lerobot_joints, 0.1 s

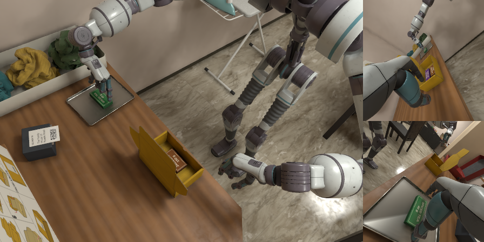R joints 71 55 -53 68 107 -76 -98, 745 -450 848, 18 1 -98, -8 100 0, 85, tips 21 -14 152, 22 129 153, 9 55 92. L joints 36 52 -15 113 88 -63 -61, 629 255 945, 35 -16 -92, -13 97 -22, 28, tips 21 -25 153, 22 -91 154, 9 -55 93. Torso joints 494. Base. Camera 1103 406 1895, -43 -38 -82, -76 64 10
{"right_j1.pos": 71.1, "right_j2.pos": 55.0, "right_j3.pos": -53.0, "right_j4.pos": 68.3, "right_j5.pos": 106.6, "right_j6.pos": -75.8, "right_j7.pos": -98.0, "right_grip.pos": 72, "right_thumb_x.pos": 21.3, "right_thumb_y.pos": -13.6, "right_thumb_z.pos": 151.8, "right_index_x.pos": 21.7, "right_index_y.pos": 129.3, "right_index_z.pos": 152.6, "right_middle_x.pos": 8.6, "right_middle_y.pos": 54.7, "right_middle_z.pos": 92.5, "left_j1.pos": 36.3, "left_j2.pos": 52.4, "left_j3.pos": -14.7, "left_j4.pos": 113.5, "left_j5.pos": 87.9, "left_j6.pos": -63.4, "left_j7.pos": -61.2, "left_grip.pos": 23, "left_thumb_x.pos": 21.5, "left_thumb_y.pos": -24.7, "left_thumb_z.pos": 153.5, "left_index_x.pos": 21.8, "left_index_y.pos": -91.2, "left_index_z.pos": 154.4, "left_middle_x.pos": 8.8, "left_middle_y.pos": -54.6, "left_middle_z.pos": 92.6, "t1.pos": 494.2, "forward.pos": 0.0, "left.pos": 0.0, "turn_left.pos": 0.0}

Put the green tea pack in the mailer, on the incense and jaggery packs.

{"right_j1.pos": 70.6, "right_j2.pos": 52.6, "right_j3.pos": -53.1, "right_j4.pos": 64.7, "right_j5.pos": 106.0, "right_j6.pos": -76.2, "right_j7.pos": -101.3, "right_grip.pos": 71, "right_thumb_x.pos": 22.1, "right_thumb_y.pos": -13.4, "right_thumb_z.pos": 152.2, "right_index_x.pos": 21.7, "right_index_y.pos": 129.2, "right_index_z.pos": 153.4, "right_middle_x.pos": 8.6, "right_middle_y.pos": 54.4, "right_middle_z.pos": 92.1, "left_j1.pos": 36.3, "left_j2.pos": 52.3, "left_j3.pos": -14.7, "left_j4.pos": 113.4, "left_j5.pos": 87.9, "left_j6.pos": -63.4, "left_j7.pos": -61.2, "left_grip.pos": 23, "left_thumb_x.pos": 21.6, "left_thumb_y.pos": -24.8, "left_thumb_z.pos": 153.5, "left_index_x.pos": 21.7, "left_index_y.pos": -91.1, "left_index_z.pos": 154.4, "left_middle_x.pos": 8.8, "left_middle_y.pos": -54.6, "left_middle_z.pos": 92.1, "t1.pos": 494.0, "forward.pos": 0.0, "left.pos": 0.0, "turn_left.pos": 0.0}
